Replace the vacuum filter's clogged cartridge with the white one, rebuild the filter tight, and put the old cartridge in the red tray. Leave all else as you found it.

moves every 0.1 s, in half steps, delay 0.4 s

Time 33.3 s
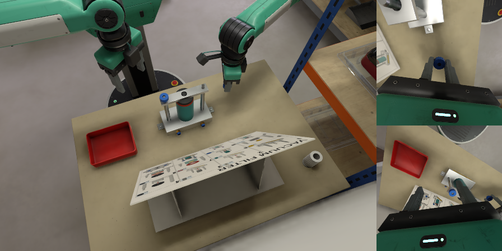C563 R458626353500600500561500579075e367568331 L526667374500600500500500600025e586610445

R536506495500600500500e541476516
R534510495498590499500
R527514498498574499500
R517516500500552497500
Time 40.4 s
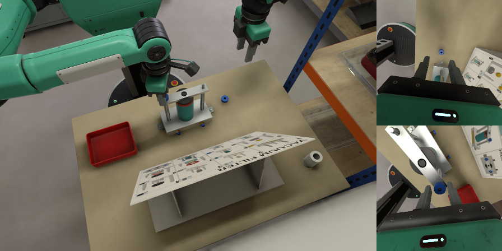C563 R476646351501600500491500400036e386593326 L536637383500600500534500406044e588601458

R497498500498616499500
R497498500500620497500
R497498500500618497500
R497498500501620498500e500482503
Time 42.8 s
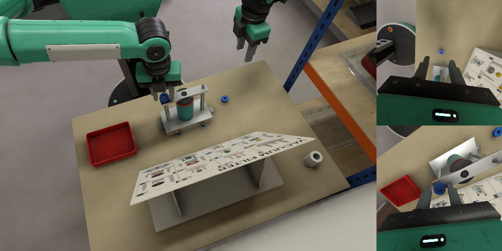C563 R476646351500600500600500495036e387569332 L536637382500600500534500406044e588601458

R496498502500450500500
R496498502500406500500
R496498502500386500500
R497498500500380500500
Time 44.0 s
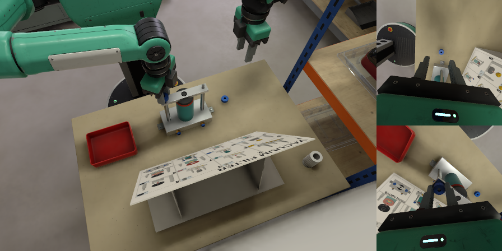C563 R476646351500600500526500597025e386577329 L536637382500600500534500406044e588601458

R498498503500380500500
R498498503500380500500e502518497
R496498505500378503500
R496498505500380503500
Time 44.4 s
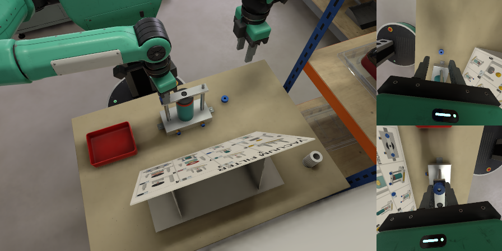C563 R476646351500600500442500581025e386582328 L536637382500600500534500406044e588601458

R496498505500382503500
R496498505500380503500
R496498505500380503500e506512499
R495498504500380503500
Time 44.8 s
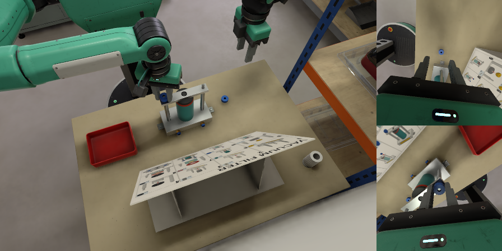C563 R477645351501600499400501506025e386586327 L536637382500600500534500406044e588601458

R495498504500380503500
R495498504499388504500
R495498504499430504500
R495500504499474502500
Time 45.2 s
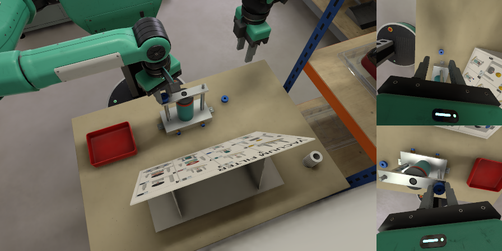C563 R477645351501600500432501426025e386590326 L536637382500600500534500406044e588601458

hold
R495500504499500502500
R495500504499500502510
hold
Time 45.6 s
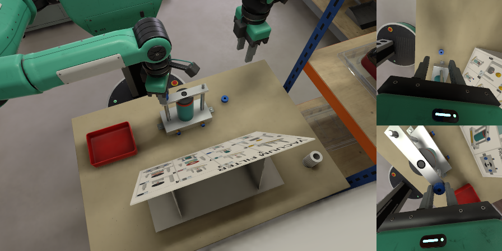C563 R477645351501600500490500400025e386593326 L536637382500600500534500406044e588601458

hold
R497498500
R497498500500510500500
R497498500500550500500
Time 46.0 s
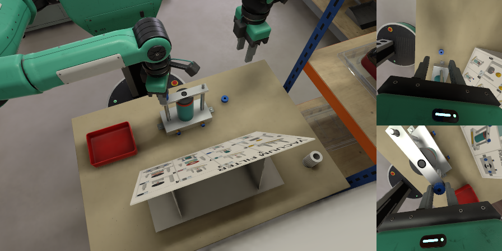C563 R477645351501600500491500400035e386593326 L536637382500600500534500406044e588601458

R497498500498594499500e499486502
R499498502498614499500
R498498503500618497500
R497498500501620498500
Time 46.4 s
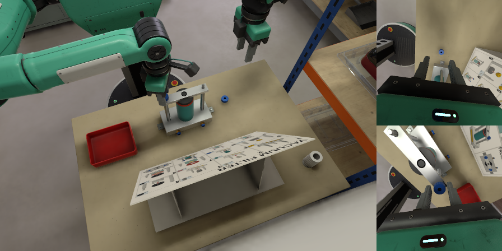C563 R476646351500600500484500401035e386593326 L536637382500600500534500406044e588601458

R496498499501620498500e500484503
R497498500500618497500
R498498503498620499500
R498498503500620500500
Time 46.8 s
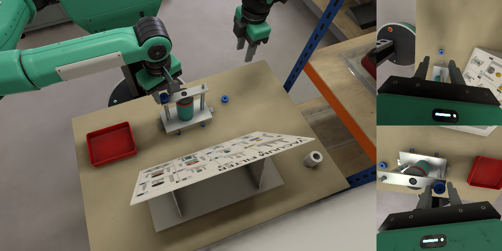C563 R476646351500600500416500446035e386590326 L536637383500600500534500406044e588601458

R499498502500620497500e504480505
R497498500500620497500
R497496500500620497500
R497498500498618499500
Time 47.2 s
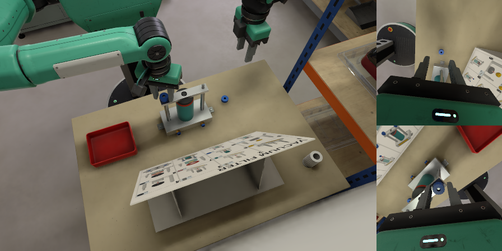C563 R476646351500600500405500531035e386586327 L536637382500600500534500406044e588601458

R497498500500620500500e502476507
R496498502501620498500
R497498500500618497500
R497498500498618499500
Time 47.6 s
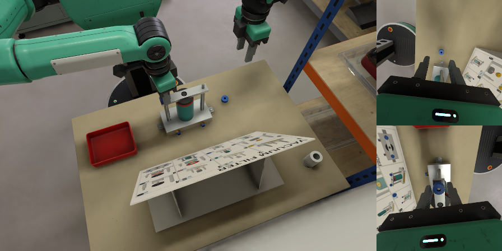C563 R476645351500600500464500593035e386582328 L536637382500600500534500406044e588601458

R499498502500620500500e506472509
R499498502498620499500
R498498503498620499500
R496498502500618497500
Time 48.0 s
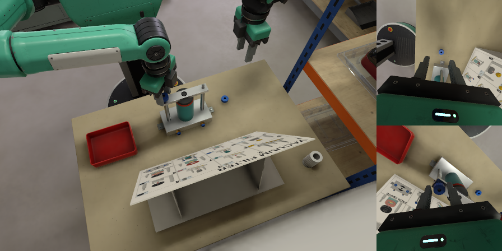C563 R476646351500600500550500587035e386577329 L536637382500600500534500406044e588601458

R497496500501612498465
R497498500500570500500
hold
hold
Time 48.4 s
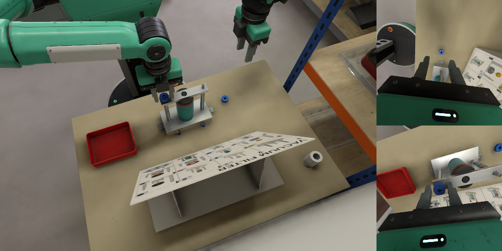C563 R476646351500600500599500516035e387571331 L536637383500600500534500406044e588601458

R496498502500492500500
R496498502500450500500e501510496
R496498502500406500500
R496498502500384500500
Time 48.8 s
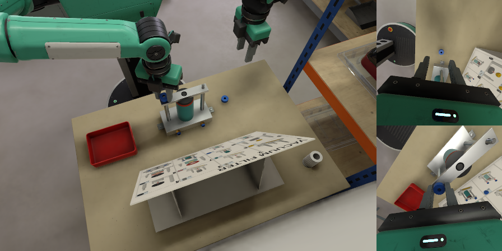C563 R477646351500600500597500474026e387567333 L536637382500600500534500406044e588601458

R496498502500382503500
R496498502500380503500
R496498502500382503500
R496498502499382502500e502524494
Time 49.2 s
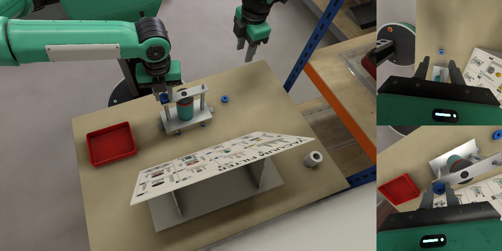C563 R477645351501600500598499520026e387569332 L536637382500600500534500406044e588601458

R496498502499380502500
R496498502499380502500
R496498502499380502500
R498498503499380502500e504520495
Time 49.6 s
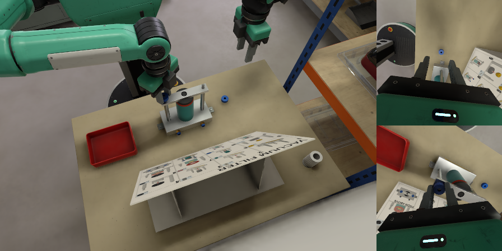C563 R476645351501600500547500588026e386576329 L536637382500600500534500406044e588601458

R498498503499378502500
R498498503499380502500
R498498503499382502500
R498498503500380503500
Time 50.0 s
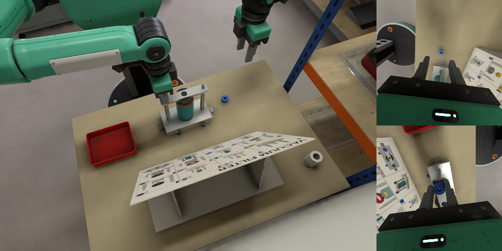C563 R476645351501600500461500592026e385582328 L536637382500600500534500406044e588601458

R496498505500380503500e504514498
R496498505500380503500
R495498504500380503500
R495498504500380503500
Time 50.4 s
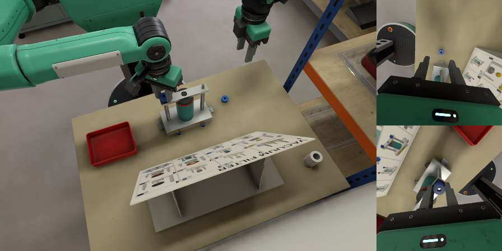C563 R476645351501600500404501528026e386586327 L536637382500600500534500406044e588601458

R495500504500380503500
R495500504500380503500e506510499
R495500504499388504500
R495500504498428503500
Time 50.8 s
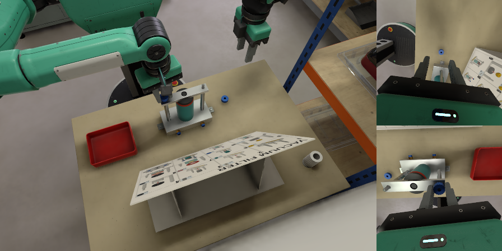C563 R477645351501600500418501443026e386589326 L536637382500600500534500406044e588601458

R495500504499472502500
hold
hold
R495500504499502502510
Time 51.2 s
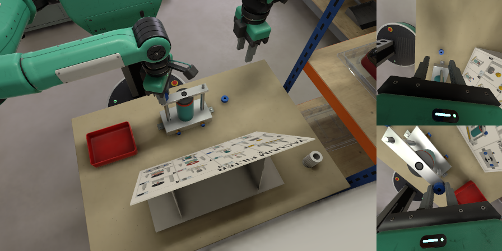C563 R477645351501600500486500401026e386592326 L536637382500600500534500406044e588601458

hold
R496498502
R497498500500500500500
R499498502500508500500
R499498502500550500500
